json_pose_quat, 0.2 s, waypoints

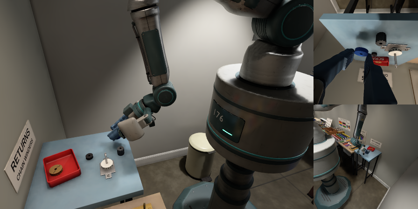R 504 -174 66, 69 -21 -69, 35 93 7, 31. Base. Camera 580 373 496, -36 -80 -49, -92 40 3
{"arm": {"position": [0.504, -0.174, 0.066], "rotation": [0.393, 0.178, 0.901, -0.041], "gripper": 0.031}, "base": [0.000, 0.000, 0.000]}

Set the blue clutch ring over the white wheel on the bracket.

{"arm": {"position": [0.545, -0.096, 0.101], "rotation": [0.396, 0.100, 0.913, -0.008], "gripper": 0.024}, "base": [0.001, 0.000, 0.000]}
